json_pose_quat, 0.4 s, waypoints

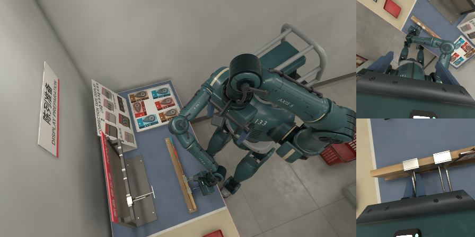R 428 31 36, 51 -20 -83, -36 -93 1, 5. L 351 28 623, 0 0 -100, 0 -100 0, 110. Base. Camera 639 166 1106, -34 -43 -84, -77 64 -1
{"right": {"position": [0.428, 0.031, 0.036], "rotation": [0.056, 0.942, -0.175, 0.282], "gripper": 0.005}, "left": {"position": [0.351, 0.028, 0.623], "rotation": [0.001, 1.000, 0.000, 0.000], "gripper": 0.110}, "base": [0.000, 0.000, 0.000]}

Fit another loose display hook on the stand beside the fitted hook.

{"right": {"position": [0.428, 0.031, 0.042], "gripper": 0.000}}
